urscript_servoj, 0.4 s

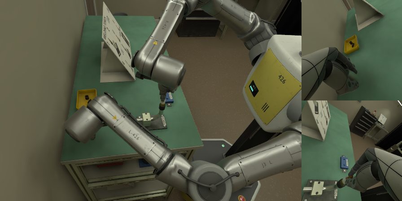R joints 120 23 -110 78 -54 104 -7, 522 0 177, 0 0 -100, -36 -93 0, 0, tips 17 39 134, 17 63 136, 7 47 73, -11 44 64. L joints 70 32 -42 66 82 -73 -27, 800 104 76, 0 0 -100, -42 91 0, 17, tips 16 -32 134, 26 -65 135, 7 -66 135, -11 -47 60. Torso joints 653. Base. Camera 637 488 688, -9 -67 -74, -100 5 8
servoj([2.0905, 0.4078, -1.9150, 1.3542, -0.9452, 1.8085, -0.1159]) # right
rq_move(255) # right
set_thumb([0.017, 0.039, 0.134]) # right
set_index([0.017, 0.063, 0.136]) # right
set_middle([0.007, 0.047, 0.073]) # right
set_ring([-0.011, 0.044, 0.064]) # right
servoj([1.2151, 0.5529, -0.7323, 1.1476, 1.4284, -1.2708, -0.4726]) # left
rq_move(214) # left
set_thumb([0.016, -0.032, 0.134]) # left
set_index([0.026, -0.065, 0.135]) # left
set_middle([0.007, -0.066, 0.135]) # left
set_ring([-0.011, -0.047, 0.060]) # left
set_torso([0.653])
set_base([0.000, 0.000, 0.0000])

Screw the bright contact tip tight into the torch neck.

servoj([2.0015, 0.5031, -1.9909, 1.2833, -0.5034, 1.6861, 0.6033]) # right
set_thumb([0.017, 0.047, 0.132]) # right
set_index([0.018, 0.054, 0.133]) # right
set_middle([0.007, 0.049, 0.068]) # right
set_ring([-0.011, 0.045, 0.061]) # right
servoj([1.2148, 0.5556, -0.7312, 1.1528, 1.4290, -1.2724, -0.4697]) # left
rq_move(251) # left
set_thumb([0.017, -0.049, 0.129]) # left
set_index([0.024, -0.054, 0.132]) # left
set_middle([0.007, -0.060, 0.133]) # left
set_ring([-0.011, -0.046, 0.060]) # left
set_base([0.000, 0.000, 0.0001])
